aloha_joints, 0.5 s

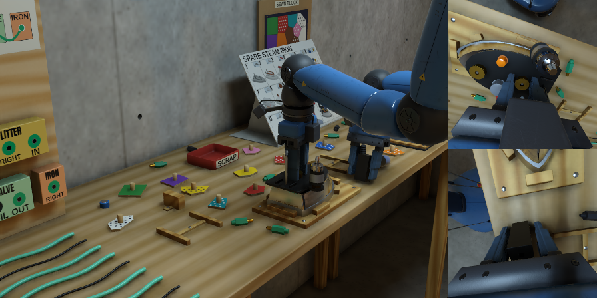R joints -13 9 78 14 -86 91, 469 -72 24, -4 23 -97, 98 18 0, 46. L joints -6 5 96 0 -101 -157, 465 175 91, 0 0 -100, -29 96 0, 31. Torso joints 845. Base. Camera -305 1007 536, 73 -60 -33, -64 -77 -2
[-0.103, 0.089, 1.672, 0.004, -1.763, -2.747, 0.33, -0.226, 0.156, 1.355, 0.238, -1.499, 1.596, 0.49, 0.845, 0.000, 0.000, 0.000]

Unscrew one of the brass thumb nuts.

[-0.103, 0.091, 1.671, 0.003, -1.764, -2.010, 0.18, -0.226, 0.157, 1.354, 0.238, -1.498, 1.595, 0.49, 0.845, 0.000, 0.000, 0.000]
